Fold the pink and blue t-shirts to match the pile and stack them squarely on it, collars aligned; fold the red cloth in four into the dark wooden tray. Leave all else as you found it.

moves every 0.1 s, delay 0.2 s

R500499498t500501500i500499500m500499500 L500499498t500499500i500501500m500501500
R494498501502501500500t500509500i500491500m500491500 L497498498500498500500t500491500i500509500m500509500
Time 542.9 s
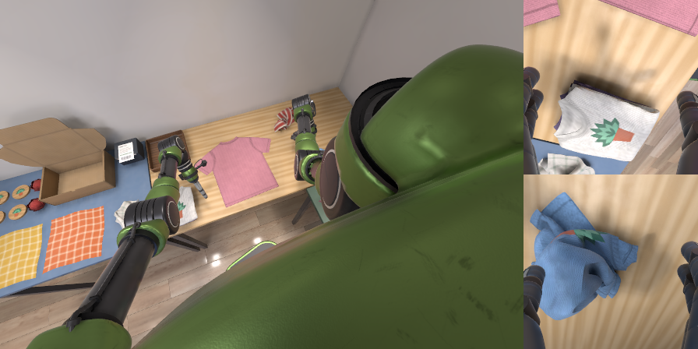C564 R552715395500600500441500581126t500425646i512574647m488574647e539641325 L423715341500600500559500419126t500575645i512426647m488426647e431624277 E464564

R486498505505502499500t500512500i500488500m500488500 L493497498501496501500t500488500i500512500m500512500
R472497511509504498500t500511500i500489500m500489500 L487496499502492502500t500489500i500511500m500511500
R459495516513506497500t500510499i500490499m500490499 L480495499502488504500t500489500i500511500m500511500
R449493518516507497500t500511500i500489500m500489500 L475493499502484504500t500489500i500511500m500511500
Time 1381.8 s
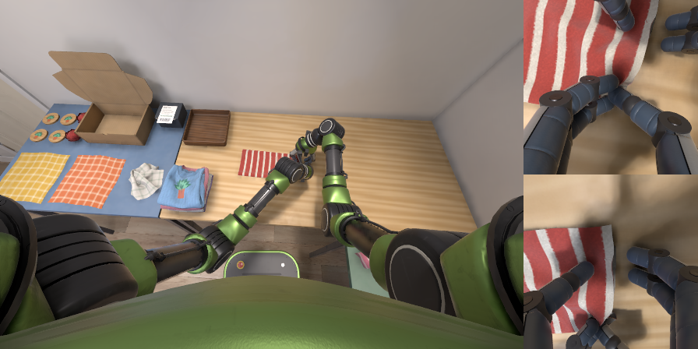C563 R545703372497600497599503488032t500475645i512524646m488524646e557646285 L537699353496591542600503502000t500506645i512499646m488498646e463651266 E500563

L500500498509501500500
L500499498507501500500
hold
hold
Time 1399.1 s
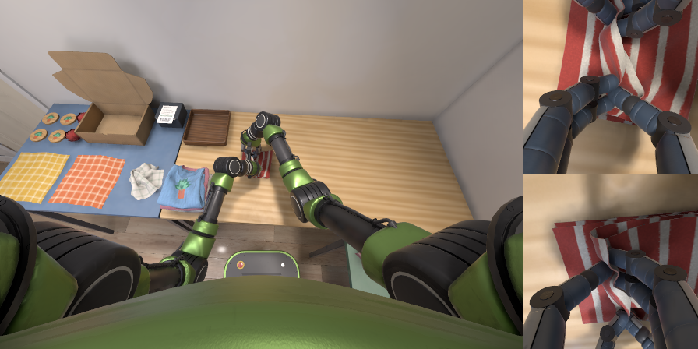C563 R487700378500600497599500488000t500494644i512504646m488503647e535637297 L487699359500588547600501497000t500506644i512499646m488498646e446655250 E500563

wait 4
R500499499500499500500t500523485i500481489m500480488 L499499499t500477486i500519489m500518490
R499498499t500508494i500495496m500495495 L499499500t500492494i500504495m500503496
Rt500491500i500510500m500511499 L497499500t500509500i500488500m500488500
R498499499t500486501i500514500m500515500 L496499500t500514501i500484500m500484500
R497499499t500484503i500516502m500516501 L495499500t500517502i500482501m500483501
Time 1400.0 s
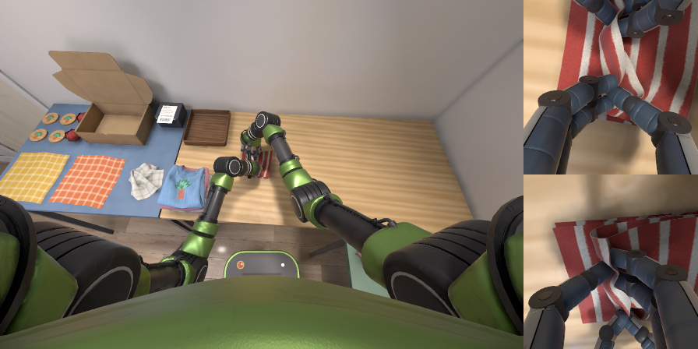C563 R487700378500600497599500488000t500493644i512505646m488504646e535637297 L487699359500588547600501497000t500506644i512497646m488496646e446655250 E500563

R496499499t500491502i500510501m500510501 L494499500t500510502i500489501m500490501
R494499499i500504500m500504500 L492499500t500503501i500496501m500496501
R492499500 L489499500
R489499500t500501500i500499500m500499500 L487499501t500499500i500501500m500501500
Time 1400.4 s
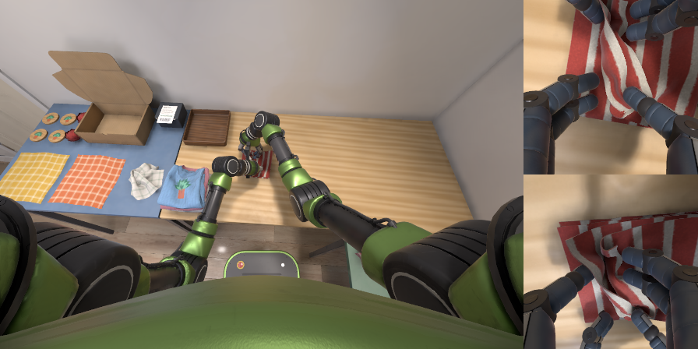C563 R486700378500600497599499488023t500479646i512520647m488520647e535637297 L485699359500588547600501497023t500521645i512480647m488480646e445655250 E500563

R487499500 L485499501m500501500
R484499500 L482499501
R482498502 L479499501
R480498502 L477498502
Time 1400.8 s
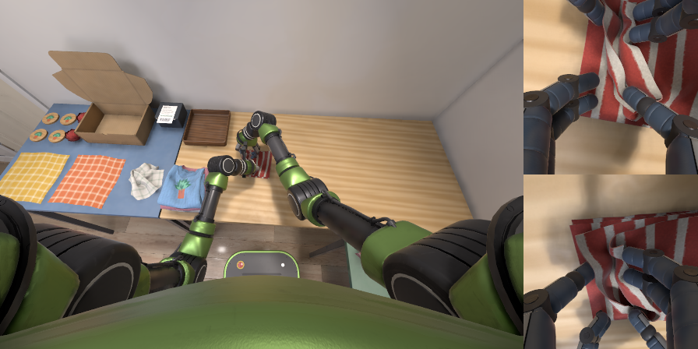C563 R482700378500600497599499489022t500480646i512519647m488519646e533636298 L481699359500588547600501497022t500520646i512481647m488481647e445655249 E500563

R479498501 L476498502
R479496501 L477496502
R480494501 L478494501
R482488501 L480489501
